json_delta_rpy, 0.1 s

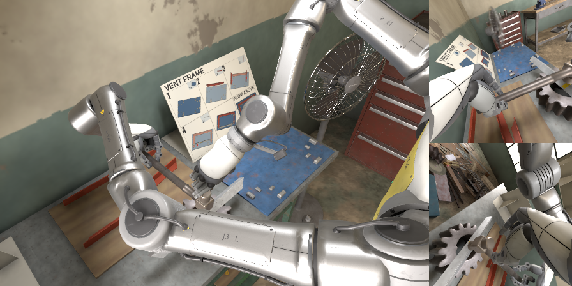R 492 163 234, 42 -3 -91, 7 100 0, 31, tips 13 18 134, 16 83 135, 7 47 80, -11 43 71. L 704 149 176, -26 2 -97, 6 100 0, 5, tips 16 -36 134, 17 -66 135, 7 -48 67, -11 -47 60. Base. Camera 177 543 834, 44 -58 -68, -79 -61 0

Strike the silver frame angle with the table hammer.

{"right": {"position": {"x": 1.2, "y": -0.9, "z": -8.9}, "grip": 0.24}, "left": {"grip": 0.00}}
